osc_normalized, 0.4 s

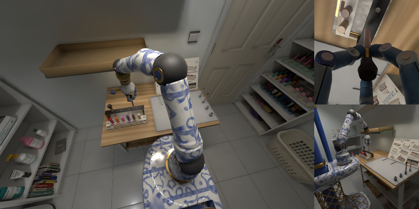R 499 221 214, 0 -1 -100, 98 -18 1, 8, tips 0 -11 146, 11 6 146, -11 6 146. Base. Head -11 54. Camera 12 137 771, 58 -12 -80, -20 -98 0

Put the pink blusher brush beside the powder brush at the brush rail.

[0.053, 0.522, -0.024, 0.000, 0.000, 0.000, 1.00, 0.000, 0.000, 0.000, 0.000, 0.000, 0.000, 0.000, 0.000, 0.000, 0.000, 0.000, 0.000, 0.000, 0.000]
